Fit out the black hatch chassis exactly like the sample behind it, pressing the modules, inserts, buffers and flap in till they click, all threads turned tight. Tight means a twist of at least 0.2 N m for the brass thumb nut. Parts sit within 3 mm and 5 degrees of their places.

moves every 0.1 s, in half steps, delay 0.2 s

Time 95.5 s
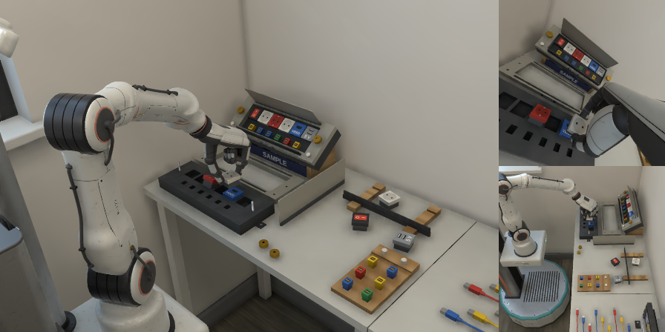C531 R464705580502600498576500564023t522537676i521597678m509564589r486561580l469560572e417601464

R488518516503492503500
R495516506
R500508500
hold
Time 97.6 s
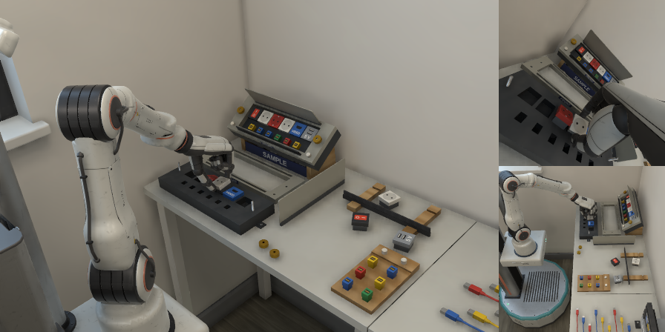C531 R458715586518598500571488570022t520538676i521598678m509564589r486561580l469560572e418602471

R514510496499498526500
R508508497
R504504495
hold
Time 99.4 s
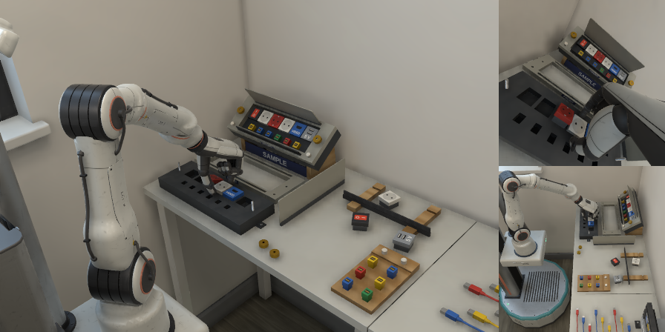C531 R459718586501600499571500570032t521530677i522604678m509563599r486558587l469557579e419602472

R507462504504506495500r500500503l501500502
R524474513511520488500
R534488519516530482500
R533498520517528480500
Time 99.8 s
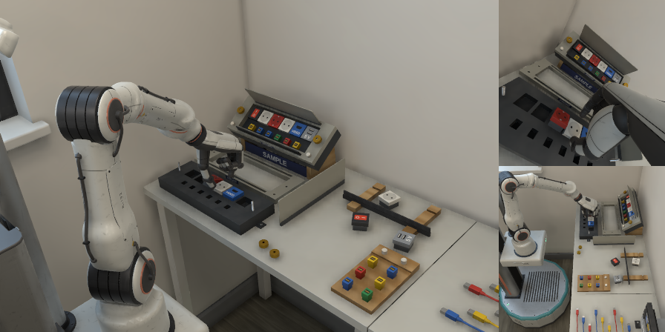C531 R463712588507600504577492563031t521530677i522603678m509561605r486557593l470556584e419602470

R519520511511516488500
R507540504
R501544498
R501550496
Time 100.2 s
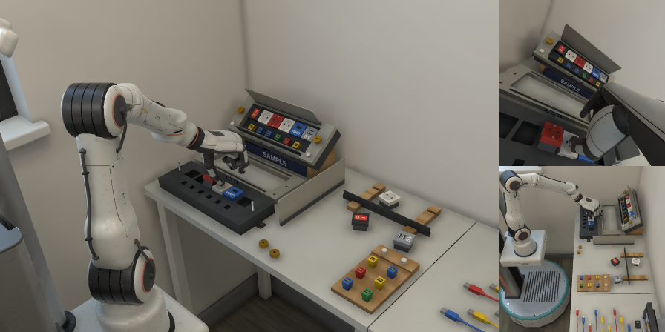C531 R467714591515598510582483554031t520530676i522603678m509561605r486557593l470556584e419602476

R504550495
Rt505496503
Rt506494503
Rt507493504
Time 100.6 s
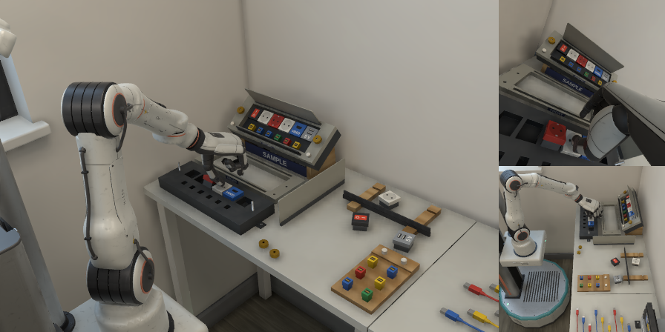C531 R466714591511599510583485554027t517534674i522603678m509561605r486557593l470556584e419602476

R508538494t508488503i500504500
R507514492t510486503i500506500
R504488493t510485502
R504472495t508483502
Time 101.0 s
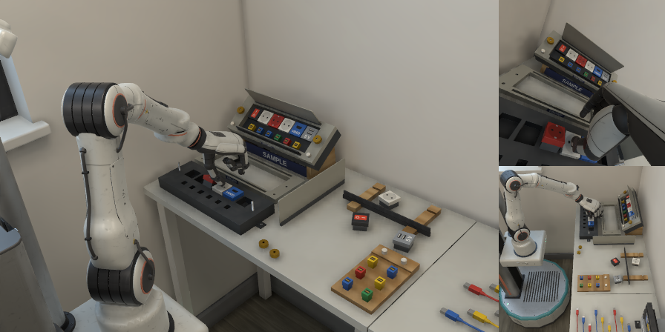C531 R467714591511599508583486555032t520532676i522607678m509562605r486557593l470556584e419602476

R512460492502504494500t500495500
R533456481501510498500t495504499
R556456469500514500500t494507499
R583462456499520502500t496505499
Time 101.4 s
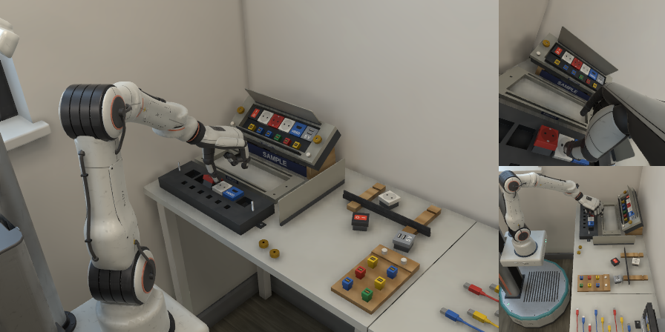C531 R472706588515599508585483550044t524520678i522609678m509562605r486557593l470556584e419602472

R601468448499524504500
R609478441498526506500
R611484440498528506500
R611490440496530505500
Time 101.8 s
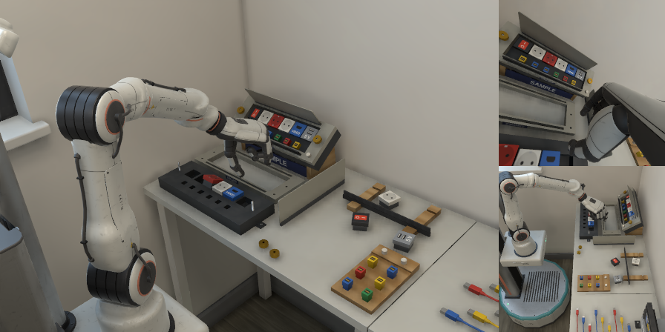C531 R491700578512599505592487536041t521523677i522609678m509562605r486557593l470556584e420602469

R614496440497532503500
R614502440497532503500
R612508441499530504500
R614512440499530504500
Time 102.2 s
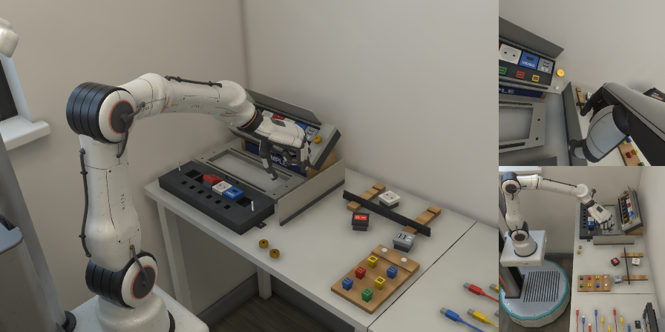C531 R518699564507600501599493512041t521523677i522609678m509562605r486557593l470556584e425602473

R612518438499530504500
R611524440499530504500
R604530445499526502500
R586536453499520502500
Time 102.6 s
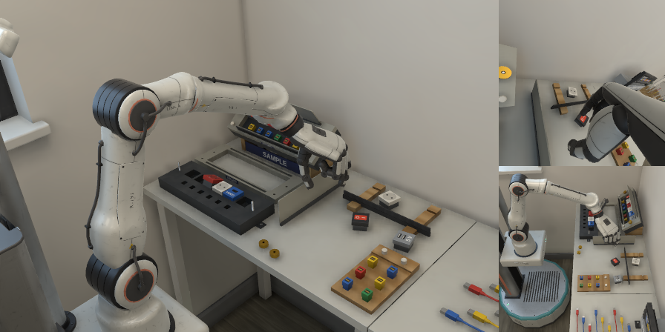C531 R542704551501600500599499490041t521523677i522609678m509562605r486557593l470556584e436605481

R563538465500516500500
R541534477500512497500
R522530487500508497500
R507524495
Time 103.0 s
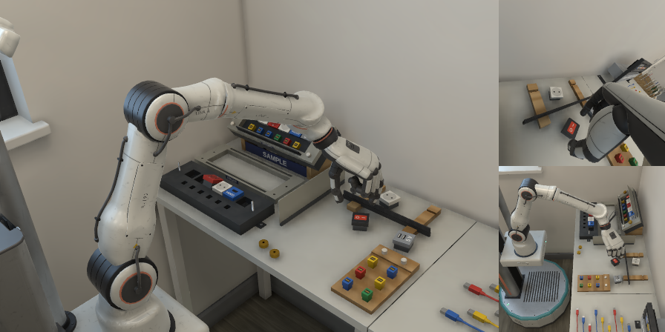C531 R554711545500600500598500480041t521523677i522609678m509562605r486557593l470556584e446610485

R501518498
R500508500
hold
hold
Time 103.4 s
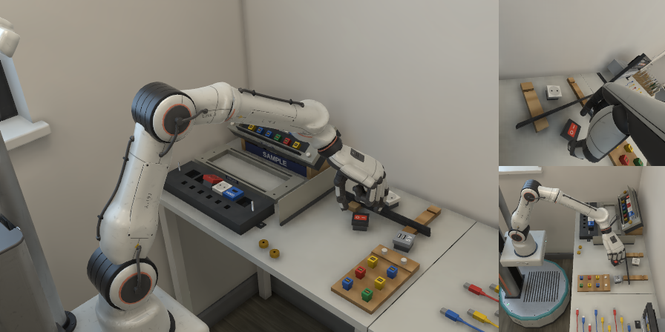C531 R556715544500600499598500478041t521523677i522609678m509562605r486557593l470556584e448611486

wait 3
R497498500
hold
hold
R498524499500502500500t500501500i500498500
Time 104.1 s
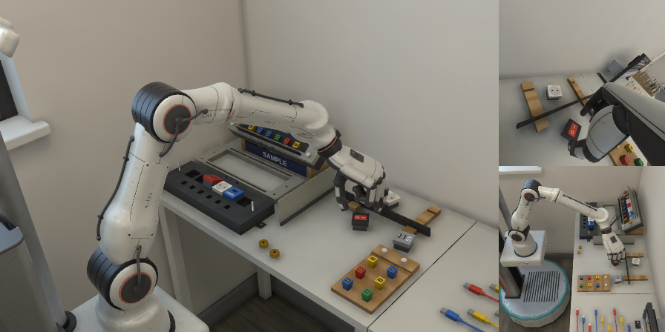C531 R555715544500600499598499478041t521523677i522609678m509562605r486557593l470556584e448611486

R498546499t500505500i500494500
R498544499500502500500t500505500
R500522500t500505500i500494500
R497508500t500505500i500494500
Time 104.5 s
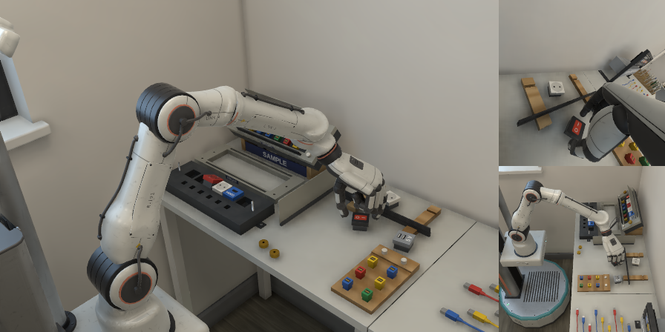C531 R556722545500600499597500477035t521527677i522604678m509562605r486557593l470556584e450612488

Rt500505500i500494500
R498498499t500505500i500494500
Rt500505500i499494500
Rt500501500i499498500
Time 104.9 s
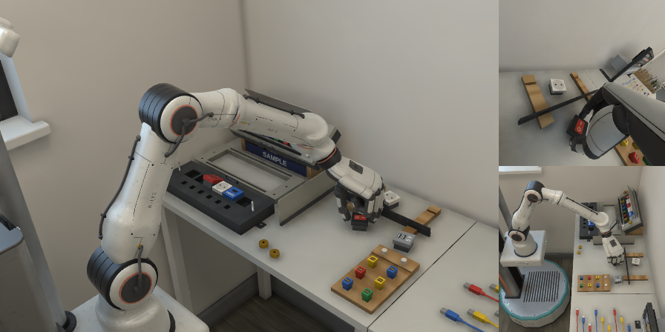C531 R555723545500600499597499477025t521533677i522597679m509562605r486557593l470556584e450612489

Rt501508498i501491498m500500499r500500499l500500499
Rt502517496i503483495m500500496r500500496l500500496
Rt502523494i504477493m500500495l501500496
R498496499m500500495r500500496l501501496
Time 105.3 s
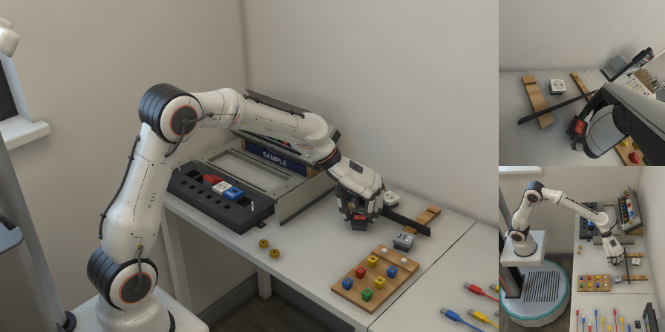C531 R555723545500600499597499477023t521534677i522595678m509562603r486557592l470556583e450612489

R498482499t502524494i503478494m500500495r500500496l501501496
R497464500500498500500m500500496r500500496
R489442504500494500500m500500496r500501496l500501497
R475428510500490500500m500500496r499501496l500501497
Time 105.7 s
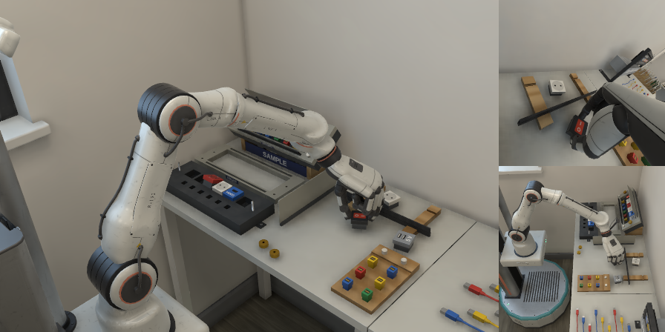C531 R555720545501600499597499478022t521535677i523595678m509562596r486557586l470557577e449612488

R449420528500484500500m500500496r499501496l500501497
R422424544500480503500m500501496r499501497l500501497
R404440552499478502500
R395458557500476500500t502523494m500502498r500502498l500501499
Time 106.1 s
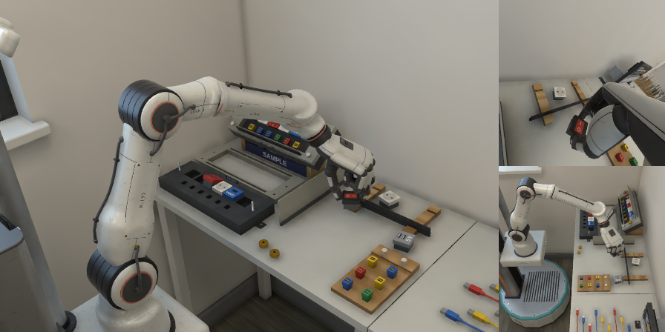C531 R544704551501600500599499489022t521535676i523595678m510562591r486558581l469558574e439607482

R388476562502474501500
R387488563500474503500
R387498563500474503500
R387500563500472503500
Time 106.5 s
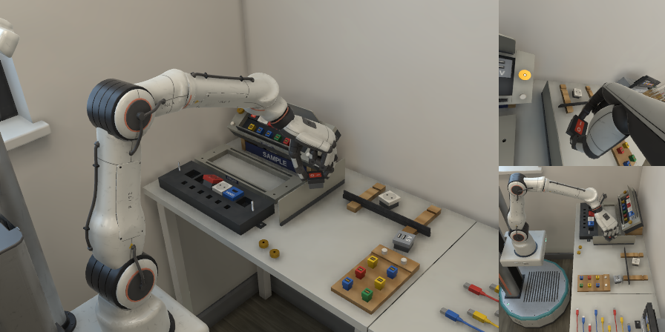C531 R518697566502600499599498510023t521535676i522595678m509564589r486560580l469559572e428603477

R387500563500472503500
R388500562502472504500
R385500562502472504500
R385500562502472504500
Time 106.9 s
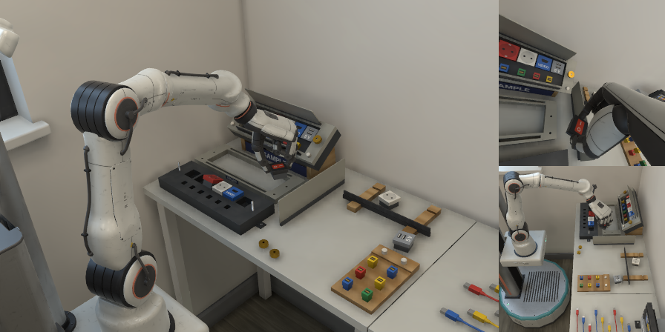C531 R496697578502600499596498528023t521535676i522595678m509564589r486560580l469559572e423602475

R387502563500472503500
R385500565500472503500
R385500565502472504500
R388502562502474504500
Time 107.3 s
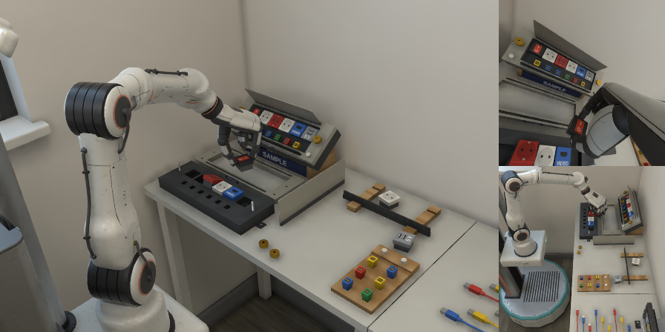C531 R471697592502600499588499547023t521535676i522595678m509564589r486560580l469559572e420602476

R387504563502474504500
R391510561500476503500
R407522552502480501500
R429536539503486503500
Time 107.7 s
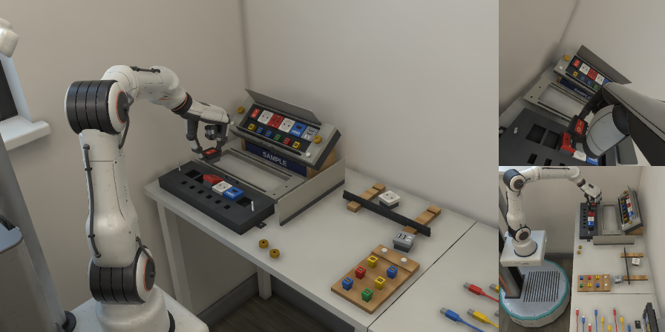C531 R444699607502600499576499565023t521535676i522595678m509564589r486560580l469559572e418604482

R455540524502490504500
R474536515502492504500
R490528505
R497520500502498501500
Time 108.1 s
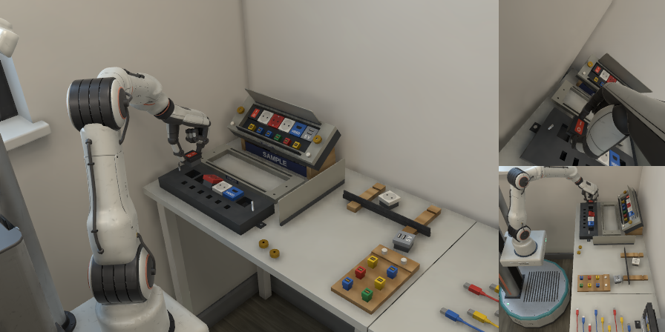C531 R435707612501600499572500570023t521535676i522595678m509564589r486560580l469559572e416605489

R500510500
hold
hold
hold
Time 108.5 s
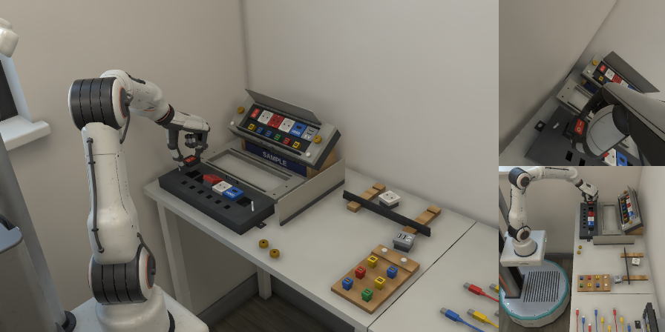C531 R434709612501600500571500570023t521535676i522595678m509564589r486560580l469559572e416606490

hold
hold
R503498497
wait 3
R501508493514500499500
R502518486528500498500
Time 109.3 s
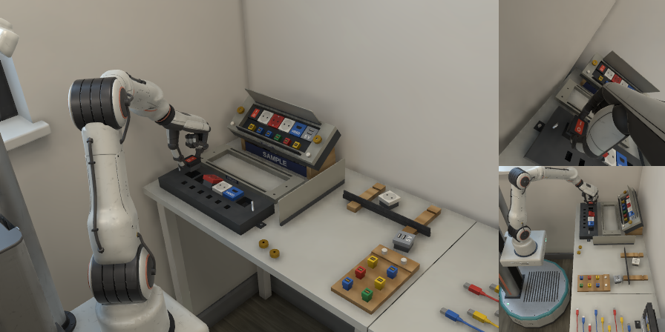C531 R435709612501600500571500570023t521535676i522595678m509564589r486560580l469559572e416606490

R499522483530500497500
R495518490517500499500
R497514495
R499506489
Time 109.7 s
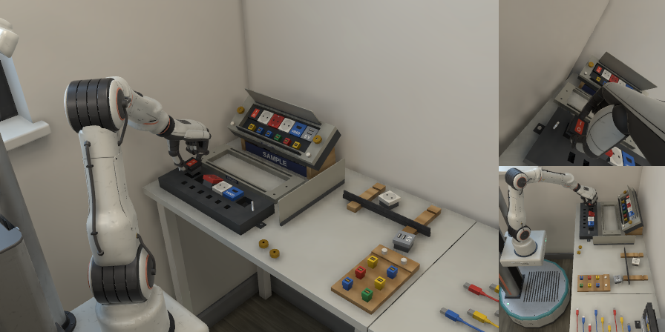C531 R435713611502599516571487569023t521535676i522595678m509564589r486560580l469559572e416604484

R502502486494500500500
R503504500482500500500
R501512511467500501500
R498514511473500500500
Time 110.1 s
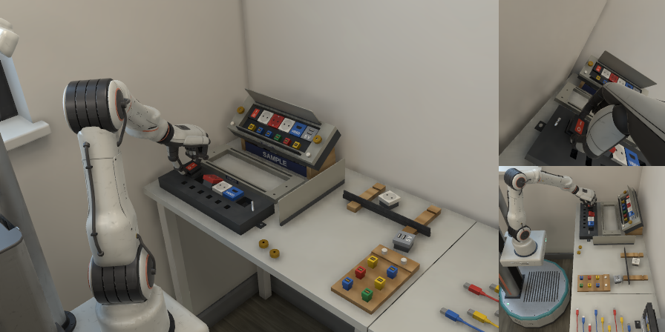C531 R435715610502599512571490570023t522536676i523596678m509564589r486560580l469559572e416604485

R499512507
hold
hold
hold
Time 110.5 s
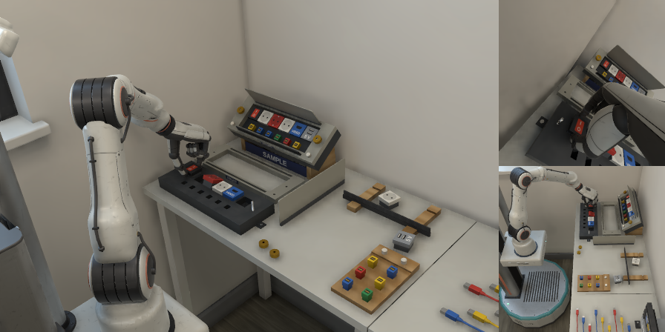C531 R435717612502600500571499570023t522536676i523596678m509564589r486560580l469559572e416607493

Rt501512498i501487497
Rt500501500i500499500
Rt500499500i500501500
Rt500499500i500502500
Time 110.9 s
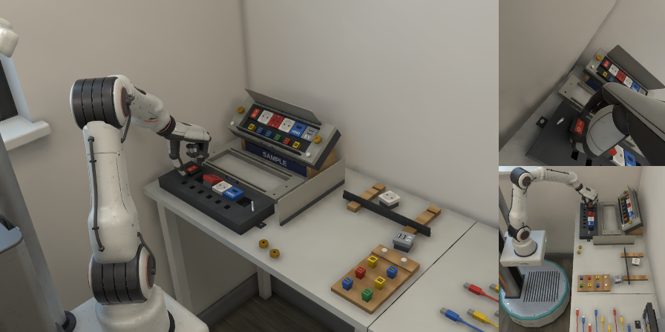C531 R435717612502600500571499570025t522534677i522596678m509564589r486560580l469559572e416607492

Rt500499500i500502500
Rt500498500i500502500
Rt500495500i500505500m500499505r500498503l500499502
Rt500497500m500498510r500498509l500499505
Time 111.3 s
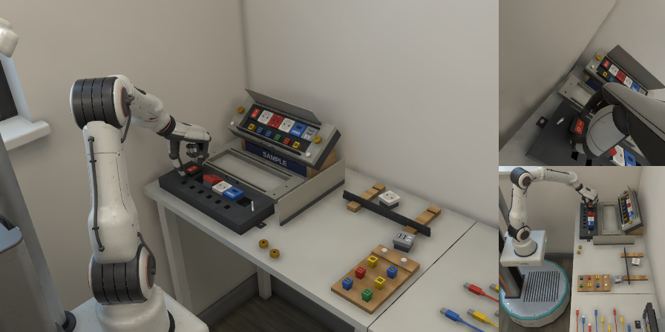C531 R435717612502600500571499570028t522532677i522600679m509564589r486560580l469559573e416607492

Rm500497511l501498505
Rm499500508r500499504l501498507
R501490498i499500499m499500506r500500503
R501470498r500500503l500500502
